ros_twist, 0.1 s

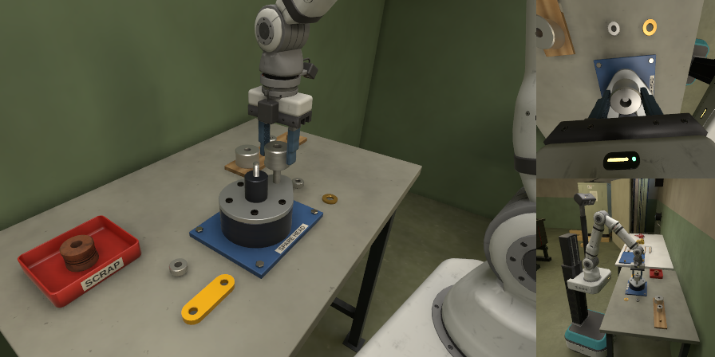R 486 0 146, 0 -1 -100, -98 -21 0, 52. Base. Camera 73 395 432, 64 -57 -52, -66 -75 2

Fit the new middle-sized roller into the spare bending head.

twist: {linear: {x: -0.004, y: -0.003, z: -0.091}, angular: {x: 0.00, y: 0.00, z: 0.00}}
gripper: {position: 0.044}
cmd_vel: {linear: {x: 0.000, y: 0.000}, angular: {z: 0.00}}
